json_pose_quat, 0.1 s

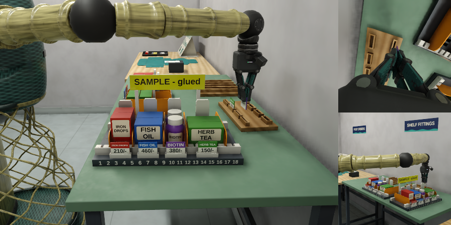R 889 -536 117, 0 -1 -100, -99 17 0, 2. Base. Camera 399 -1364 384, 25 91 -33, 96 -26 -1
{"arm": {"position": [0.889, -0.536, 0.117], "rotation": [0.002, 0.645, -0.764, 0.005], "gripper": 0.002}, "base": [0.000, 0.000, 0.000]}

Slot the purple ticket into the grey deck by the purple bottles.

{"arm": {"position": [0.861, -0.510, 0.157], "rotation": [0.003, 0.645, -0.764, 0.003], "gripper": 0.000}}
